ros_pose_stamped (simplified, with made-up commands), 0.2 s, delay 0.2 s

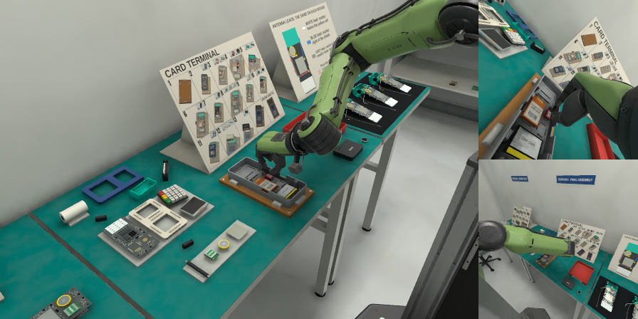R 218 -483 872, -21 -25 -95, 21 -96 20, 5, tips 15 32 124, 16 60 125, 6 43 74, -10 40 66. Base. Camera 787 66 1443, -53 -63 -57, -76 65 0
pose: {position: {x: 0.2184, y: -0.4834, z: 0.8722}, orientation: {x: 0.982, y: 0.093, z: -0.118, w: 0.114}}
gripper: {position: 0.0045}
thumb: {thumb_x: 0.0154, thumb_y: 0.0323, thumb_z: 0.1238}
index: {index_x: 0.0157, index_y: 0.0602, index_z: 0.1251}
middle: {middle_x: 0.0064, middle_y: 0.0434, middle_z: 0.0741}
ring: {ring_x: -0.0102, ring_y: 0.0403, ring_z: 0.0660}
base: {forward: 0.0000, left: 0.0000, turn_left: 0.000}

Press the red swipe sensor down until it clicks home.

pose: {position: {x: 0.2177, y: -0.4862, z: 0.8704}, orientation: {x: 0.982, y: 0.092, z: -0.115, w: 0.117}}
gripper: {position: 0.0006}
thumb: {thumb_x: 0.0147, thumb_y: 0.0388, thumb_z: 0.1245}
index: {index_x: 0.0157, index_y: 0.0538, index_z: 0.1256}
middle: {middle_x: 0.0064, middle_y: 0.0437, middle_z: 0.0741}
ring: {ring_x: -0.0102, ring_y: 0.0403, ring_z: 0.0663}
